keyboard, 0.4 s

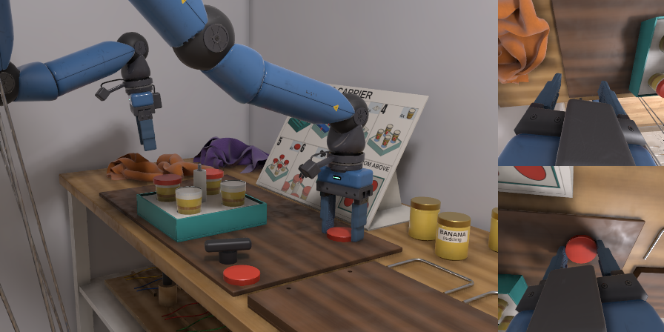R 180 369 1053, 0 100 0, 73 0 -69, 57. L -243 261 1378, 12 99 3, 28 0 -96, 73. Base. Camera 393, 0 23 97, 100 0 0

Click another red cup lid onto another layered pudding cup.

R> a19 r49 w8 x5
